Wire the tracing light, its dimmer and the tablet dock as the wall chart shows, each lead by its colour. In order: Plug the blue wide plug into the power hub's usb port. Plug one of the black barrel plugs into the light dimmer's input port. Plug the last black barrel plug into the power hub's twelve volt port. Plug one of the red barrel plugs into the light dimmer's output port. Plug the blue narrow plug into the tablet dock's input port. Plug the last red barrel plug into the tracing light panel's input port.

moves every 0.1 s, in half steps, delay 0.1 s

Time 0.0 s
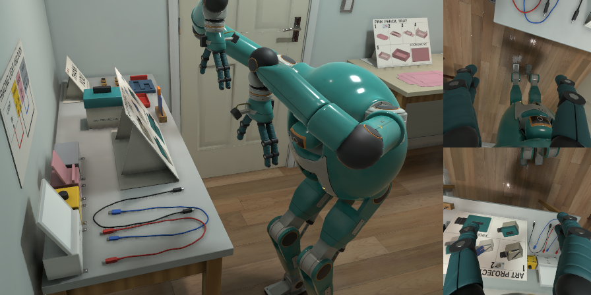C531 R498611545500600500550500413126t500425646i512574647m488574647e489587611 L528632476499600500451500587126t500575645i512426647m488426647e575601423

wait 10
R500494500 L500494500
R502478501499500502500e503484499 L502478501499500502500e497492503
R504460502e506466501 L502460501e497480507
R506448502499500502500e510452502 L502446501499500502500e502464510
R504446502499500502500e514448504 L504444502e506456511
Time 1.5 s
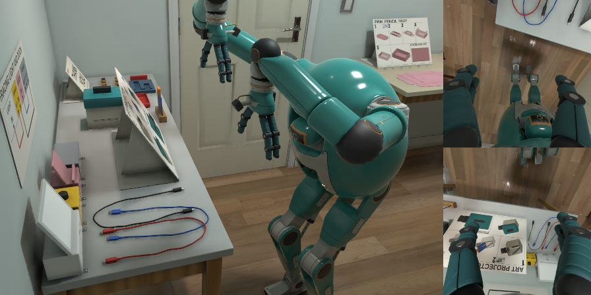C531 R499601545499600499550500414126t500425646i512574647m488574647e491581611 L528622477498600499451500587126t500575645i512426647m488426647e575596425

R502450501e514450504 L502450501499500502500e509456510
R502456501e514456504 L502458501e511458511
R502462501e514460504 L500462500e512460512
R502462501e514462504 L500464500e514458513
R500466500e515466504 L500468500e516462513
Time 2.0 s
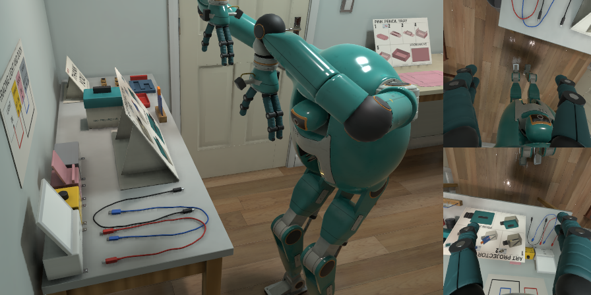C531 R500589545498600499550500413126t500425646i512574647m488574647e495568612 L529610477497600499451500587126t500575645i512426647m488426647e579584428

R498470499e516468503 L500470500e517464516
R496474498e519470502 L498474499e520464519
R493490497502500496500e519476502 L496492498502500496500e522474520
R491508496 L495508496e511494511
R493512495501500498500 L495512496501500498500
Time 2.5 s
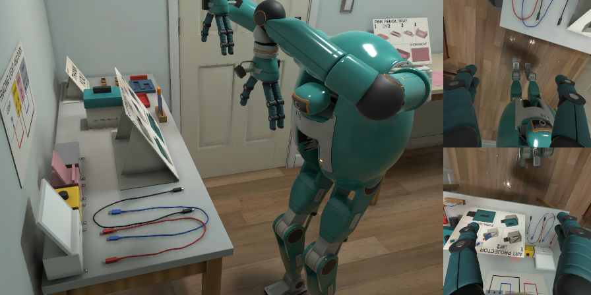C531 R498585545500600499550499414126t500425646i512574647m488574647e499561612 L528606477499600500451500587126t500575645i512426647m488426647e583576432

hold
R502490501
hold
B501500501
B509498507
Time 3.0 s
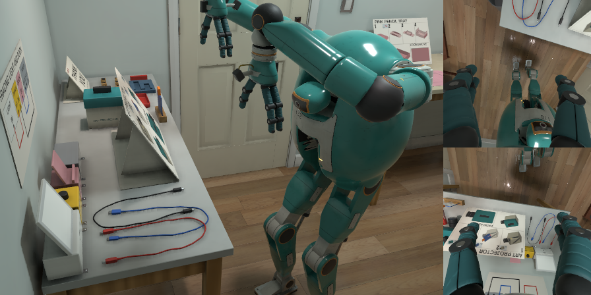C531 R498586544500600499550500414126t500425646i512574647m488574647e499562612 L528607476499600500451500587126t500575645i512426647m488426647e583578432

B521496517
B534494527
B545493535
B553491542
B559491547
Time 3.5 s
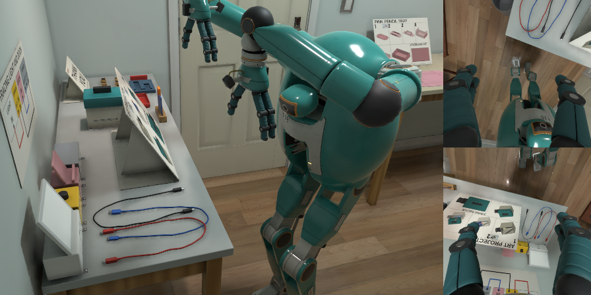C531 R481586525500600500559500420126t500425646i512574647m488574647e474562592 L518608461499600500441500581126t500575645i512426647m488426647e577578423

B560491549
B560491548
B557491545
B550492540
B540493533
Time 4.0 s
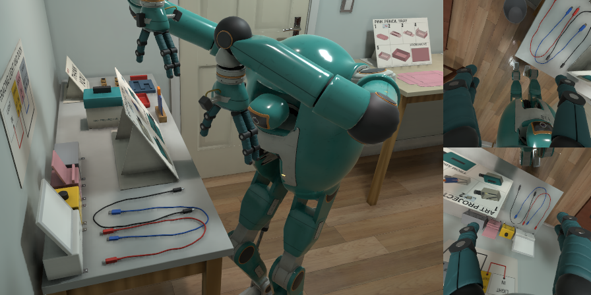C531 R455586487501600500573499432126t500425646i512574647m488574647e439562555 L504608431500600500427500569126t500575645i512426647m488426647e571578406

B529495524
B517497514
hold
hold
L504498506
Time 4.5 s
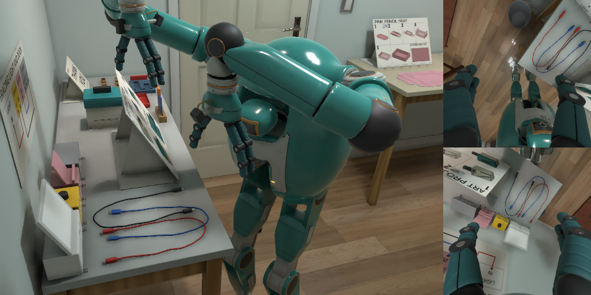C531 R453586481500600500576500435126t500425646i512574647m488574647e431562544 L504607426499600500425500566126t500575645i512426647m488426647e570578402

hold
hold
hold
hold
hold
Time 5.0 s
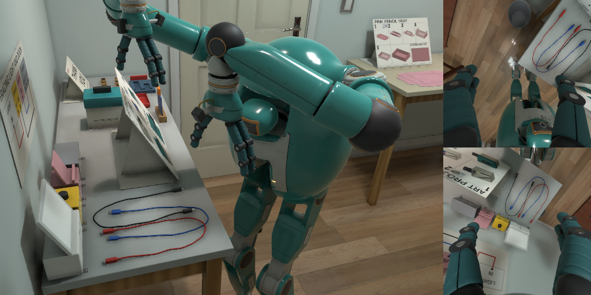C531 R453586481500600500576499435126t500425646i512574647m488574647e431562544 L503608426499600500425500566126t500575645i512426647m488426647e570578402

hold
hold
hold
R501502498
R505508493e503494499
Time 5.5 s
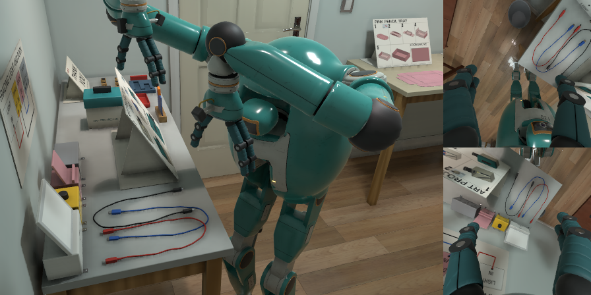C531 R453586480500600500576499435126t500425646i512574647m488574647e431562544 L503608426499600499425500566126t500575645i512426647m488426647e570578402

R507516488501500498500e504492495
R510522482503502497500e505492493
R511528479503502497500e506490492
R515534476503502497500e508486492
R513542475503504497500e508486492
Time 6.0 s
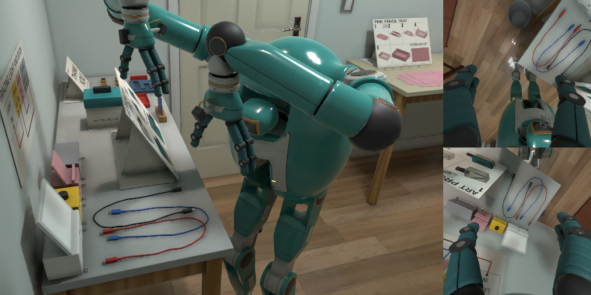C531 R456594475503600503575500433126t500425646i512574647m488574647e433559542 L503608426499600500425500566126t500575645i512426647m488426647e570578402

R511544474502506496500e509482493
R508552475502508496500e511480494
R505556478503510497500e513476495
R502556481503512497500e514476493
R494560484501512498500e513478495
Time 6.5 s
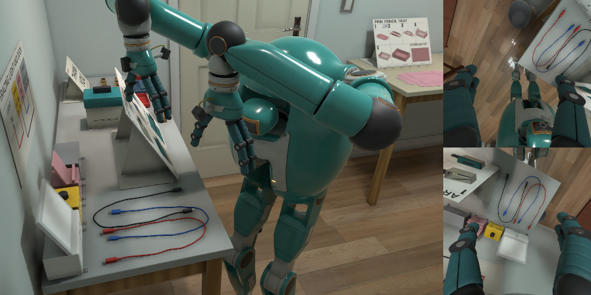C531 R457608469506600505569500428126t500425646i512574647m488574647e436554539 L503608426500600500425500566126t500575645i512426647m488426647e570578402

R488556488500514500500e514476497
R481554494500516500500e516474498
R476554496499518502500e513478499
R470546498497518503500e513480501
R466544503497516503500e514478502
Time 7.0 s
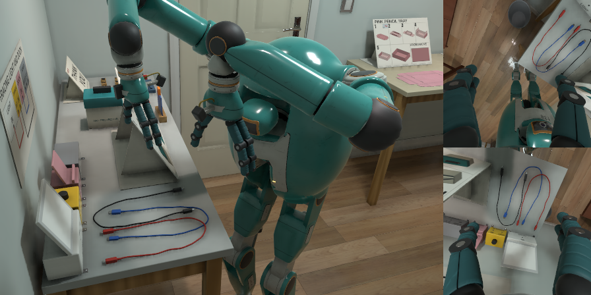C531 R450624468505600504556500417126t500425646i512574647m488574647e440547538 L504608426499600500425500566126t500575645i512426647m488426647e570578402

R465536507497516503500e515476504
R466532509498516506500e512482503
R467528510498514506500e509486504
R470518509496512505500e510486502
R475514509497510503500e511486500
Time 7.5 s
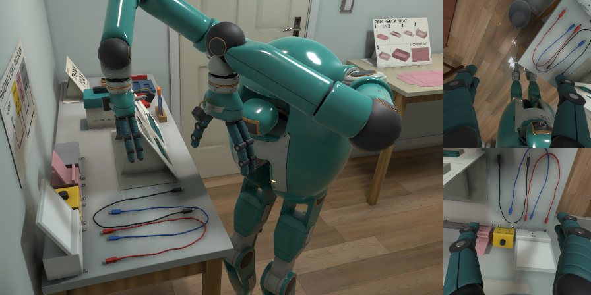C531 R441631470501600501545500411126t500425646i512574647m488574647e443542539 L503607426499600499425500566126t500575645i512426647m488426647e570577402

R480512507499506502500
R488504503499504502500
hold
hold
hold
R497508501t500506500i500494500m500494500
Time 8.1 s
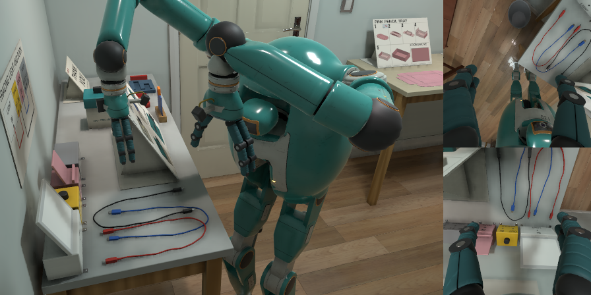C531 R439632471500600500542500409126t500425646i512574647m488574647e444542539 L503607426499600499425500566126t500575645i512426647m488426647e570578402

R496518500499502502500t500512500i500488500m500488500
R495528502e486520498
R495534502500504500500t500510499i500490499m500490499e475534502
R492542503500506500500t500507500i500489500m500489500e474538500
R490548502500506500500t500506500i500489500m500489500e477538497
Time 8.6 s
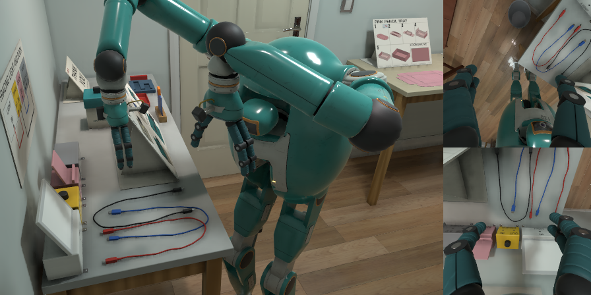C531 R437642472500600500539500408099t500441646i512556647m488556647e439548539 L503608426499600499425500566126t500575645i512426647m488426647e570578402

R490558502500508500500t500505500i500488500m500488500e477542492
R488562502500510500500t500506500i500489499m500489499
R488570503500510500500t500507500i500488494m500488494
R486568503499512502500t500508500i500488489m500488489e482542490
R488568503499512502500t500509499i500487485m500487485e482546490
